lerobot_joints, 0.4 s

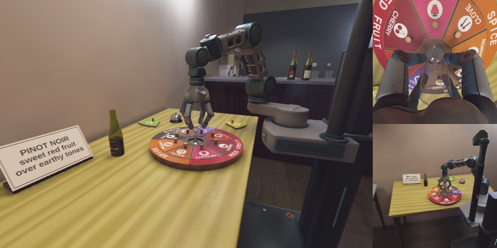R joints 29 -81 24 93 1 64 66, 462 237 108, 0 -1 -100, 96 -26 0, 57, tips 0 -37 157, 38 0 157, 0 39 157, -37 0 158. Torso joints 578. Base. Camera 273 949 342, 30 -90 -31, -95 -31 0
{"j1.pos": 29.3, "j2.pos": -80.7, "j3.pos": 23.7, "j4.pos": 92.8, "j5.pos": 0.8, "j6.pos": 63.8, "j7.pos": 65.9, "grip.pos": 35, "thumb_x.pos": 0.0, "thumb_y.pos": -36.9, "thumb_z.pos": 157.4, "index_x.pos": 38.5, "index_y.pos": 0.0, "index_z.pos": 157.4, "middle_x.pos": 0.0, "middle_y.pos": 38.6, "middle_z.pos": 157.5, "ring_x.pos": -37.1, "ring_y.pos": 0.0, "ring_z.pos": 157.7, "t1.pos": 577.9, "forward.pos": 0.0, "left.pos": 0.0, "turn_left.pos": 0.0}

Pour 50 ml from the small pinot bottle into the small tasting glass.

{"j1.pos": 29.2, "j2.pos": -80.1, "j3.pos": 15.7, "j4.pos": 90.8, "j5.pos": 0.4, "j6.pos": 69.0, "j7.pos": 65.6, "grip.pos": 71, "thumb_x.pos": 0.0, "thumb_y.pos": -66.6, "thumb_z.pos": 157.5, "index_x.pos": 66.6, "index_y.pos": 0.0, "index_z.pos": 157.5, "middle_x.pos": 0.0, "middle_y.pos": 66.7, "middle_z.pos": 157.5, "ring_x.pos": -66.3, "ring_y.pos": 0.0, "ring_z.pos": 157.7, "t1.pos": 578.0, "forward.pos": 0.1, "left.pos": 0.0, "turn_left.pos": 0.0}
